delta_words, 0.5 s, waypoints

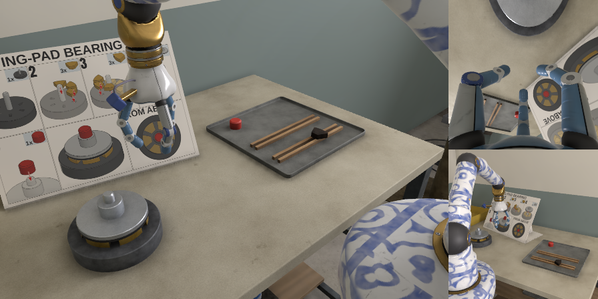R -137 348 604, 0 100 0, -58 0 81, 52, tips 0 -34 147, 30 17 147, -29 17 147. Base. Camera 479, -1 53 85, 100 3 0

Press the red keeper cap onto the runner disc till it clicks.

R right 100 down 19 away 177 tipaway 0t500500500i500500500m500500500
